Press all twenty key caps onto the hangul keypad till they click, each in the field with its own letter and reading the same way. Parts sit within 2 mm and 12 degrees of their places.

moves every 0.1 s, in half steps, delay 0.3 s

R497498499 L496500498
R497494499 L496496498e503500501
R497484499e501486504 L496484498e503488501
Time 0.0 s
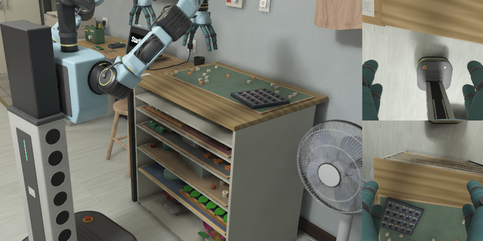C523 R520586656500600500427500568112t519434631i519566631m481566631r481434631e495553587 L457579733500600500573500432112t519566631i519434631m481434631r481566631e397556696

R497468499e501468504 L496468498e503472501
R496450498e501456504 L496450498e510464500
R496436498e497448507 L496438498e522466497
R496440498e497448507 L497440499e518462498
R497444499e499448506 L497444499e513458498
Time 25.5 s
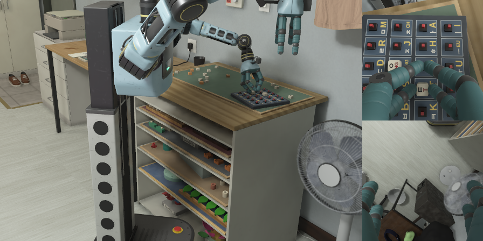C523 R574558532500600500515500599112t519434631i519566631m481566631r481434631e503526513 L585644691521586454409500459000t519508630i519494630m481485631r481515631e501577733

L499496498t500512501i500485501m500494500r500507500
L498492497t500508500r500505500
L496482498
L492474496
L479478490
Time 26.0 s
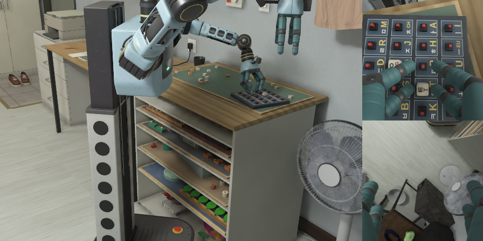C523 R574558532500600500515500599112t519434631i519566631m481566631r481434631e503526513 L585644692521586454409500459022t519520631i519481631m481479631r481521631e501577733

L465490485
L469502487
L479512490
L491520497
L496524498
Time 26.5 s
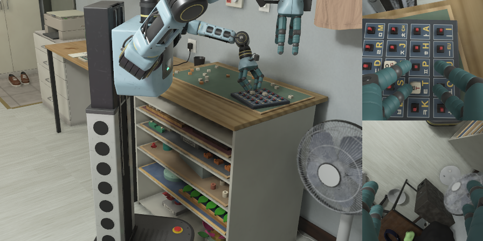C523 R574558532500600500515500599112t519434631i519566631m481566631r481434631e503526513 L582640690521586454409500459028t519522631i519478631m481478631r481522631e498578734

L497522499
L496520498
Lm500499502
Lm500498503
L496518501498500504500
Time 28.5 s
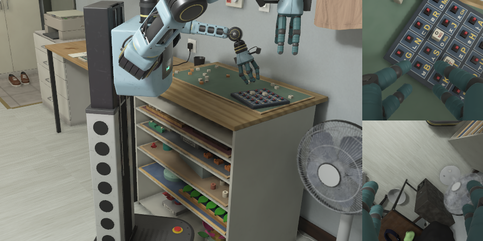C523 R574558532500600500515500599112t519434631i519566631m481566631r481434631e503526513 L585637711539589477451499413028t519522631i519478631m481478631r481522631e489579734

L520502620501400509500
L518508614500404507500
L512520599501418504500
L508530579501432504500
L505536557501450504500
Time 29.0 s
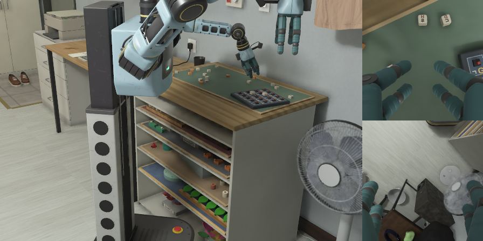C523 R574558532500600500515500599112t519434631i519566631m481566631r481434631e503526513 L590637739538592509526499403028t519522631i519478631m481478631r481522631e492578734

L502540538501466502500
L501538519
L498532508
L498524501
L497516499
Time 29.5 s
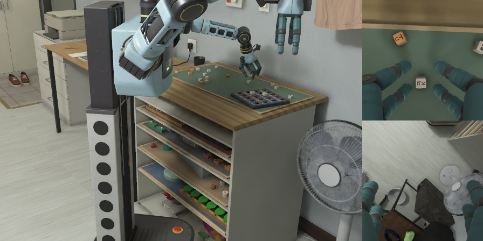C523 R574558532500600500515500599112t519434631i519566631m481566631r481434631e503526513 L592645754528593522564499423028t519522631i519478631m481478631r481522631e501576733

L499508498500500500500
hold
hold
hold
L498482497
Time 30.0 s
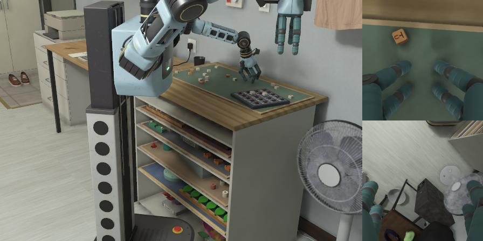C523 R574558532500600500515500599112t519434631i519566631m481566631r481434631e503526513 L592650755528593523565500424028t519522631i519478631m481478631r481522631e503577733

L494466499
L483452507
L468448517
L446456530500502500500e446510506
L428470540
L425496542500504500500
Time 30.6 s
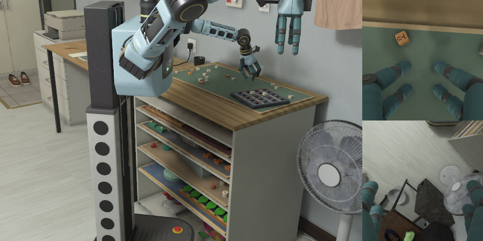C523 R574558532500600500515500599112t519434631i519566631m481566631r481434631e503526513 L591645755528593523565500424028t519522631i519478631m481478631r481522631e501576733

L434516538
L452530528
L468536517
L481534508
L489530502
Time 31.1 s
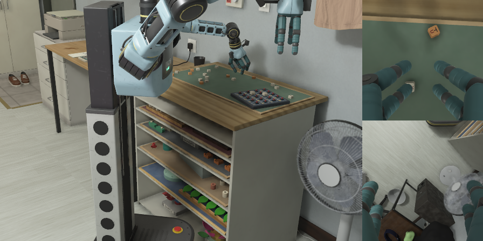C523 R574558532500600500515500599112t519434631i519566631m481566631r481434631e503526514 L577641763528593523563500422028t519522631i519478631m481478631r481522631e488579734

L494522499
L496516498
L499508498
hold
hold
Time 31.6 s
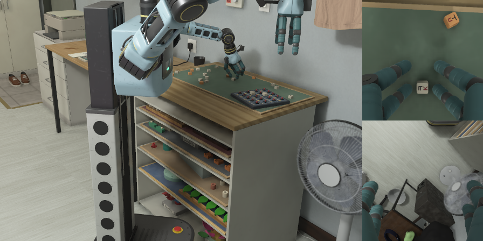C523 R574558532500600500515500599112t519434631i519566631m481566631r481434631e503526514 L573648766528593523563500422028t519522631i519478631m481478631r481522631e486579734

hold
L499498498499500503500t500495500i500505500m500505500r500496500
hold
Li500505500r500496500
L499498498498500501500t500495500i500505500m500505500r500496500
Lt500495500i500505500m500505500r500496500
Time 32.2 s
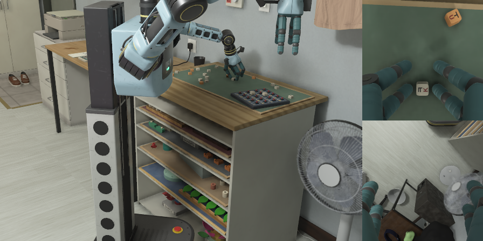C523 R574558532500600500515500599112t519434631i519566631m481566631r481434631e503526514 L573649766527594522563500422024t519520631i519479631m481479631r481521631e486579734

Lt500495500i500505500r500496500
Lt500495500i500505500m500505500r500496500
L497496499t500495500i500505500m500499500r500501500
L497486499t500495500i500505500m500499500r500501500
L498474497500502500500t500495500i500505500
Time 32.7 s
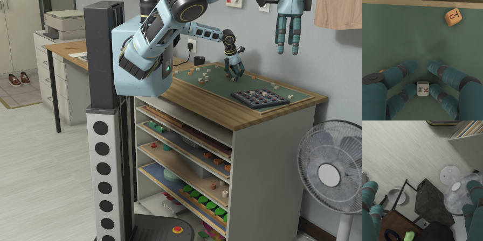C523 R574558532500600500515500599112t519434631i519566631m481566631r481434631e503526514 L574650766526594522563500422010t519513631i519487631m481485631r481516631e487578734

L501458480500514500500t500495500i500505500e487506499
L504446461500530500500t500497499i500505498m500507498r500494498e483506500
L511444434500552500500t500489494i500519490m500522491r500479491e482510498
L514452410500570500500t500498500i500504500m500503500r500497500
L517468391500586500500t500497499i500505498m500504498r500496499
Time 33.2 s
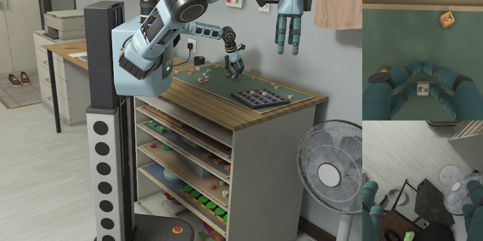C523 R574558532500600500515500599112t519434631i519566631m481566631r481434631e503526514 L574645764527594520559500420000t519506631i519492632m481484631r481517631e486579734

L517484379500596500500
L515494373500602500500t500497498r500495498
L515498371500602500500e520500501
L513498370498602501500e530500501
L513500370498602501500i500505498e544496501
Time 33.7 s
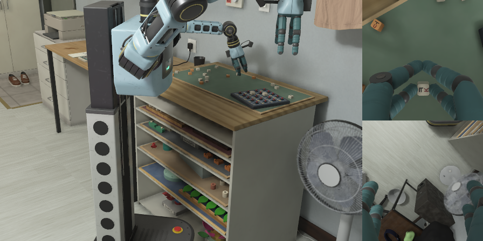C523 R574558532500600500515500599112t519434631i519566631m481566631r481434631e503526513 L578637743534594503505501400000t519506631i519493631m481486631r481516631e483580734

L510500377498600501500i500504498e555494499
L509500382497596499500e559488498
L506500399497582499500t500498499
L504504417498568501500
L501516441498548501500
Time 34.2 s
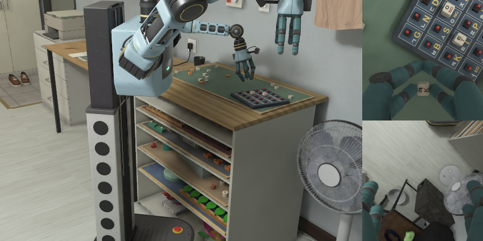C523 R574558532500600500515500599112t519434631i519566631m481566631r481434631e503526513 L581637715526594479435501424000t519506631i519493631m481486631r481516631e489579734

L500526461500532500500
L498524480499518498500
hold
L498502497
L498498497500500500500
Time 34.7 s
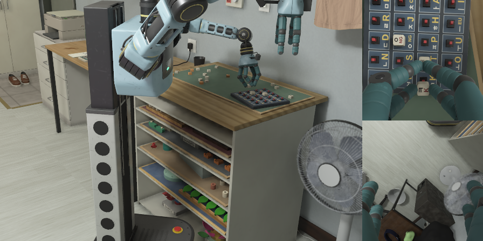C523 R574558532500600500515500599112t519434631i519566631m481566631r481434631e503526513 L582640700514594470409500458000t519506631i519493631m481486631r481516631e499577733

hold
L499498498
hold
L497500499
L497504499
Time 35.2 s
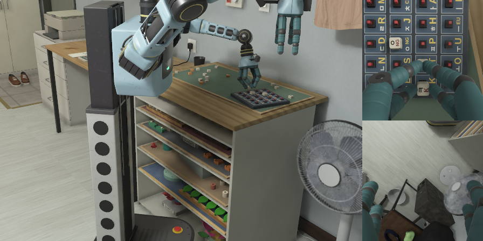C523 R574558532500600500515500599112t519434631i519566631m481566631r481434631e503526513 L582641699514594469408500460000t519506631i519493631m481486631r481516631e500576733

L499510498t500498499i500503498
L499514498
L499514498
L499510498
hold
hold
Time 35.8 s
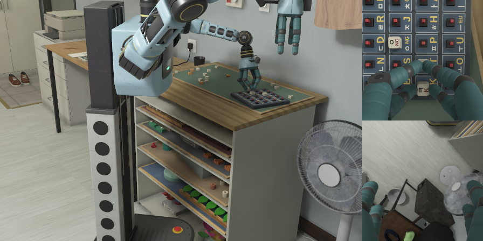C523 R574558532500600500515500599112t519434631i519566631m481566631r481434631e503526513 L582643699514594469408500460000t519506631i519493631m481486631r481516631e501576733

L497498499
hold
Lt500499499
L497498499497500499500t500503500i500499499m500502499r500498499
Lt500512501i500490501m500496500r500502500
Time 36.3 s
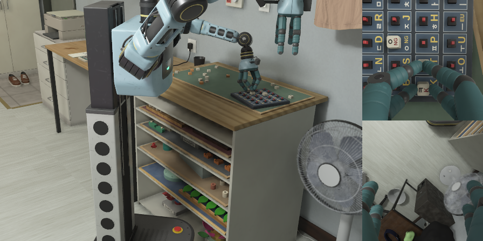C523 R574558532500600500515500599112t519434631i519566631m481566631r481434631e503526513 L582644699514594469408500460000t519506630i519493631m481486631r481516631e501576733

Lt500517501i500484501m500493500r500505500
L499498498503500501500i500485501m500493500r500506500
L499496498
L499492498t500502500i500496500r500502500
L496482498
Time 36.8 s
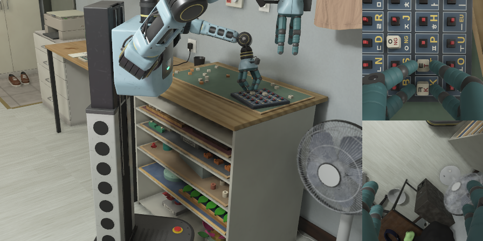C523 R574558532500600500515500599112t519434631i519566631m481566631r481434631e503526513 L582644699514594468408500460019t519519631i519483631m481482631r481519631e501577733

L492474496
L478478489
L465488485t500499500i500501500
L468502485
L479514490
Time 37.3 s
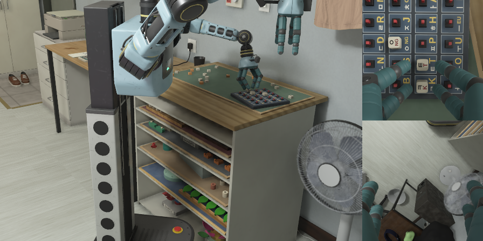C523 R574558532500600500515500599112t519434631i519566631m481566631r481434631e503526513 L581641699514594469409500460030t519523631i519477631m481478631r481522631e500576733

L489522495
L496524498
Lm500500501
L497518499
L496518501
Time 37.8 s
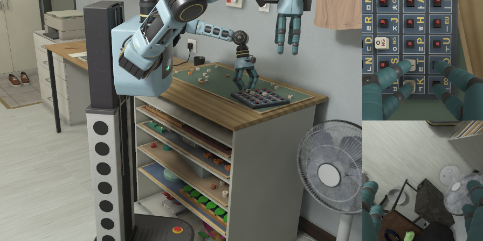C523 R574558532500600500515500599112t519434631i519566631m481566631r481434631e503526513 L577642697515594469409501460028t519522631i519478631m481478630r481522631e496577734

Lm500499503
hold
L496514501
L496502501m500498504
L499488503
L512474514495488503500
L529464528497472502500
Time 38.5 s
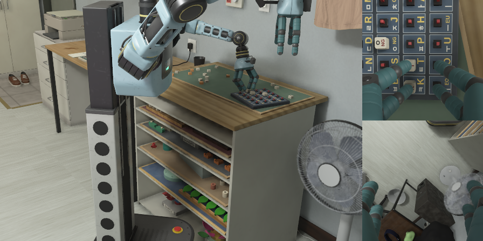C523 R574558532500600500515500599112t519434631i519566631m481566631r481434631e503526513 L577643697516594471408503460028t519522631i519478631m481479630r481522631e496577734

L551468550497452499500m500500499
L571480568499436498500m500501498
L588492585499422498500
L597498596499412498500
L599498602501408497500
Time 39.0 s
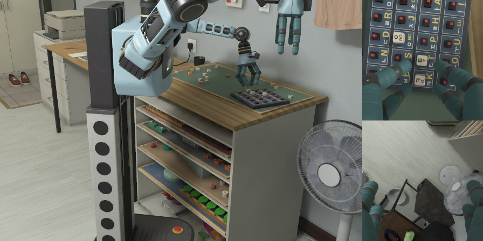C523 R574558532500600500515500599112t519434631i519566631m481566631r481434631e503526513 L582638701518594471415500447028t519522631i519478631m481477633r481522631e497577734

L599498602501406497500
Re503502501 L595498600502408496500e580486472
L589504594503414498500
L577514583503426498500
L562526569503438498500
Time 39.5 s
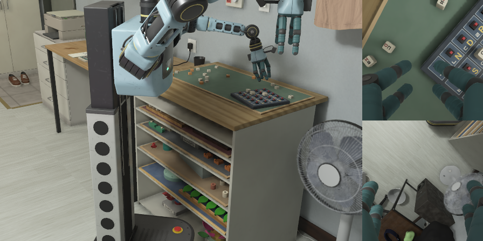C523 R574558532500600500515500599112t519434631i519566631m481566631r481434631e503526513 L603637722532594486463499407028t519522631i519478631m481478631r481522631e509575731

L544538550503454498500
L530540533503470498500
L514538517503484498500
L505532507
L500524500
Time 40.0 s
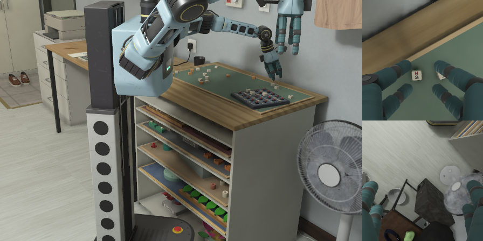C523 R574558532500600500515500599112t519434631i519566631m481566631r481434631e503526513 L619642740534594504516499401028t519522631i519478631m481478631r481522631e526574723

L499516498
hold
hold
hold
hold
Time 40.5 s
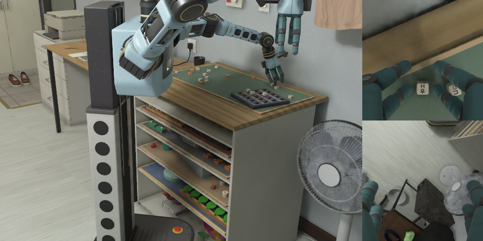C523 R574558532500600500515500599112t519434631i519566631m481566631r481434631e503526513 L621649742535593508523500403028t519522631i519478631m481478631r481522631e530577720

L496500498t500494500i500506500m500505500r500495500
L496500498499500503500
Lt500494500m500505500
Lt500494500i500506500m500505500r500495500
Lt500494500i500506500m500505500r500495500
Lt500494500i500506500m500505500r500495500
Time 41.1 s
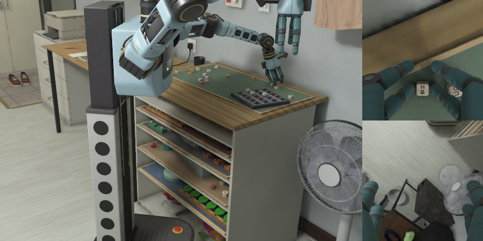C523 R574558532500600500515500599112t519434631i519566631m481566631r481434631e503526513 L621650742534594508522500403019t519517631i519482631m481482631r481518631e530577720

Lt500494500i500506500m500501500r500501500
Lt500494500i500506500r500501500
L499488498t500494500i500506500
L496474498500496500500t500499499i500502499m500504499r500497499
L493458490500484500500t500493496i500511494m500515494r500485495
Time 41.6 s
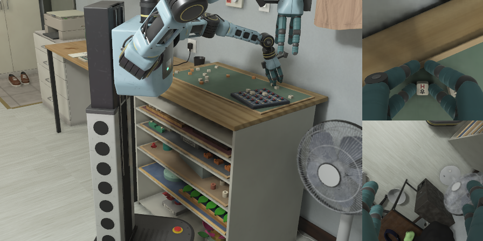C523 R574558532500600500515500599112t519434631i519566631m481566631r481434631e503526513 L621649742533594508522500403002t519509631i519490631m481484632r481516632e531577719

L486450480500468500500t500490494i500516491m500519492r500481492
L479450466500444500500t500488494i500518490m500521490r500479491
L471454454500424500500t500495498i500508496m500511496r500489496
L465466446500406500500t500500499i500502499m500505498r500495498
L461478440500396500500i500501499e512476489
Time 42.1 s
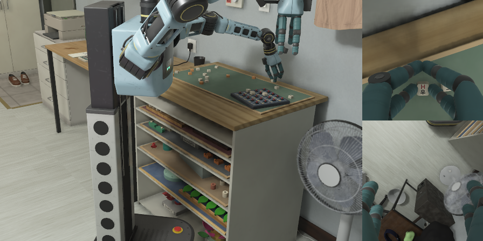C523 R574558532500600500515500599112t519434631i519566631m481566631r481434631e503526513 L620643740532594512534500406000t519505630i519494630m481486631r481515631e529574721

L459488436500392500500t500500499
L456494433500390500500m500506498
L457496430500388500500
L456498429499388503500
L455500427499388503500t500498500
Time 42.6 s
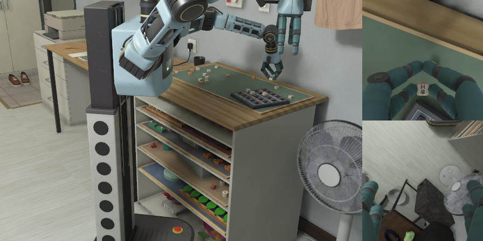C523 R574558532500600500515500599112t519434631i519566631m481566631r481434631e503526513 L612637729517594530588499453000t519507630i519493630m481486631r481516631e528569721

L455500424499390503500
L454500422498390501500i500503499
L454500420498388501500e527496469
L456500419498388501500e525500473
L458498417499388503500t500498499e521504478
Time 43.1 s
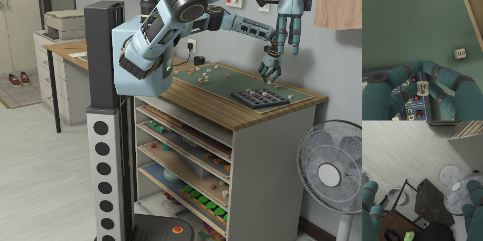C523 R574558532500600500515500599112t519434631i519566631m481566631r481434631e503526513 L602637713489594533594499534000t519506630i519493630m481486631r481516631e535568715

L461498415497388502500e509504489
L461500415497390502500
L465500417497392502500
L467500421498398501500
L474502430498412501500
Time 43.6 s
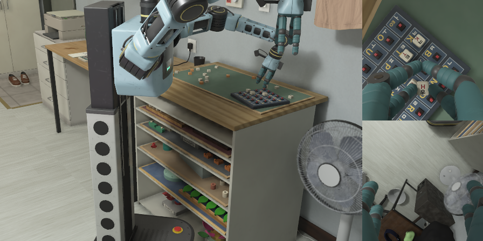C523 R574558532500600500515500599112t519434631i519566631m481566631r481434631e503526513 L593637695469594514537499593000t519506630i519493630m481486631r481516631e539568711

L478506443497428502500
L484516460496446501500
L488526472497464499500
L494522485497480499500
hold
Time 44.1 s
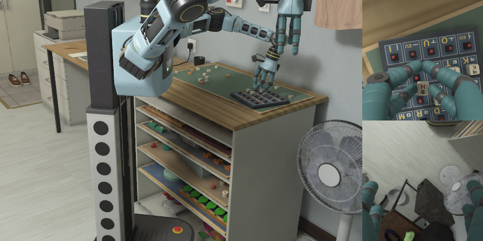C523 R574558532500600500515500599112t519434631i519566631m481566631r481434631e503526513 L588638680468594491471499596000t519506630i519493630m481486631r481516631e537569714

hold
L497500499500500500500
hold
hold
hold
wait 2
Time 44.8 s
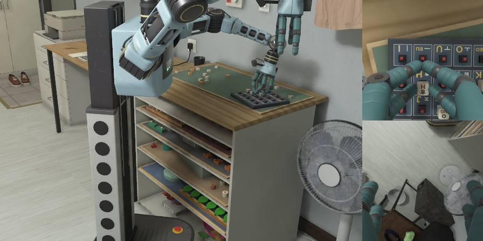C523 R574558532500600500515500599112t519434631i519566631m481566631r481434631e503526513 L587641677469594486459500591000t519506630i519493630m481486631r481516631e536571715

hold
L499504498
L499508498
L499512498
L497514499
L497510499
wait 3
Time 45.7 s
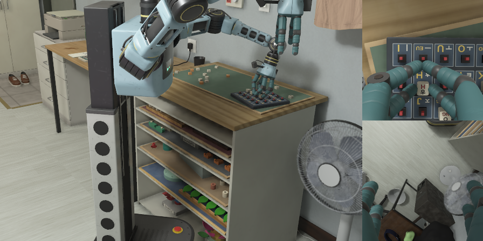C523 R574558532500600500515500599112t519434631i519566631m481566631r481434631e503526513 L587644677469594486459500591000t519506630i519493630m481486631r481516631e536571714

L497498499498500501500t500499500i500502499m500505498r500495498
L499498498499500503500t500506500i500495500m500500499r500500499
Lt500513501i500488501m500494500r500505500
L497498499502500499500t500515501i500486501m500493500r500506500
L497496499501500497500m500493500r500506500
L497492499m500496500r500503500
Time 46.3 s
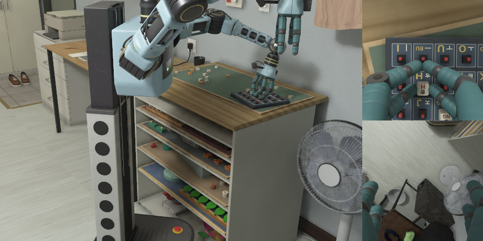C523 R574558532500600500515500599112t519434631i519566631m481566631r481434631e503526513 L587644677468594486460500591001t519509630i519491630m481485631r481516631e537572714

L497484502
L495476506
L488480518
L483490531
L484504530
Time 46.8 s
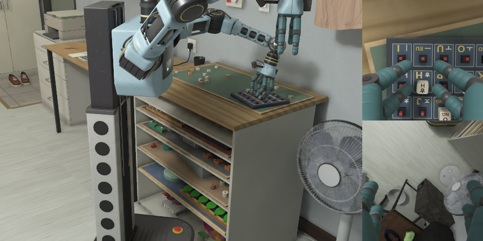C523 R574558532500600500515500599112t519434631i519566631m481566631r481434631e503526513 L587643677469594486459500591027t519522631i519478631m481478631r481522631e536571714

L489512520
L495520506
L496524501
L497524499m500501500
hold
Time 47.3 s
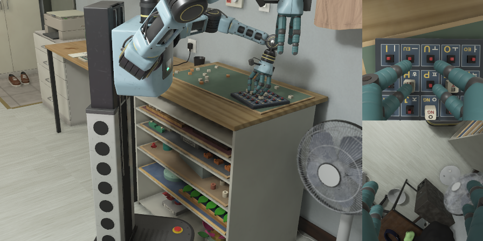C523 R574558532500600500515500599112t519434631i519566631m481566631r481434631e503526513 L585642682469594486460500591027t519522631i519478631m481477631r481522631e533571717

Lm500499502
L496518505m500498503
Lm500497504
L496516505
L496502505m500496504
L493488507m500496504
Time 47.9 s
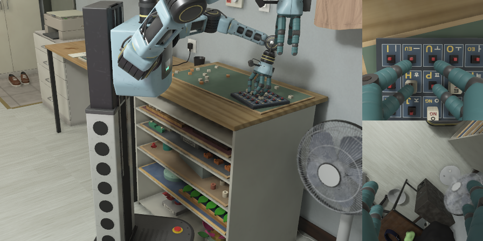C523 R574558531500600500515500599112t519434631i519566631m481566631r481434631e503526513 L585643681471594485460502592027t519522631i519478631m481480629r481522631e533572717

L482474517503496505500
L467464530502490503500m500497502
L445468550501484502500m500500499
L427482567500476500500m500502498
L414494583498472501500
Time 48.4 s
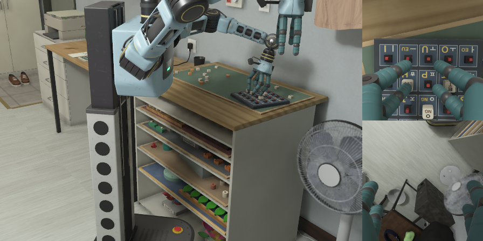C523 R575558532500600500515500599112t519434631i519566631m481566631r481434631e503526513 L584640684469594486458500591027t519522631i519478631m481476633r481522631e531571719

L406500593499470503500
L403500599499468503500
L400498598499468503500
L400498598499468503500e376540517
L400498598499468503500
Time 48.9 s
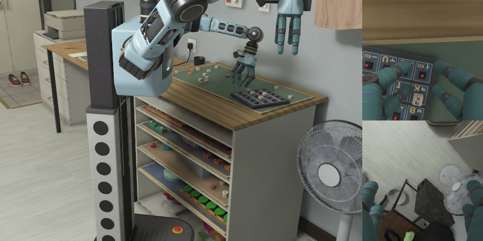C523 R574558532500600500515500599112t519434631i519566631m481566631r481434631e503526513 L567637700473594480442501582027t519522631i519478631m481478631r481522631e512574730

L402500597499466503500
L402502597499466503500
L403506596501468502500e406498487
L407510591501470502500e420480487
L421518579501476502500
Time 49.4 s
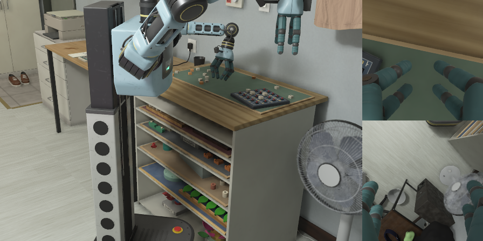C523 R574558532500600500515500599112t519434631i519566631m481566631r481434631e503526513 L546637721478594472423501564027t519522631i519478631m481478631r481522631e484582734

L436528566501480502500
L454536549501486502500
L468540532501490502500
L481538515
L492532506
